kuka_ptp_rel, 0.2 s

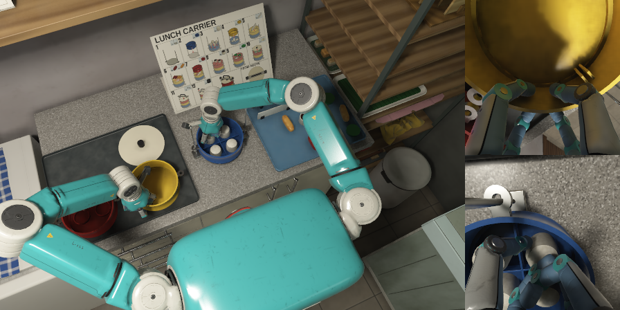R joints 105 25 -108 74 119 -58 106, 512 -33 41, 3 10 -99, 67 -74 -6, 37, tips 0 -25 122, -17 0 78, 0 25 126, 11 0 102. L joints 114 69 -125 130 -84 51 -18, 347 263 46, 0 -1 -100, 2 -100 1, 28, tips 0 21 123, 21 0 122, 0 -21 123, -20 0 123. Torso joints 468. Base. Camera -93 126 1156, 40 -17 -90, -38 -93 0

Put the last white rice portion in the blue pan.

R: PTP_REL {A1 0.03, A2 0.02, A3 -0.01, A4 0.07, A5 -0.01, A6 0.02, A7 0.05}
R: GRIP(39.3)
R: SET_thumb({thumb_x 0.0, thumb_y -7.1, thumb_z 1.2})
R: SET_middle({middle_x 0.0, middle_y 8.6, middle_z 1.3})
L: PTP_REL {A1 0.02, A2 0.03, A3 -0.02, A4 0.05, A5 -0.03, A6 0.00, A7 0.03}
L: GRIP(28.2)
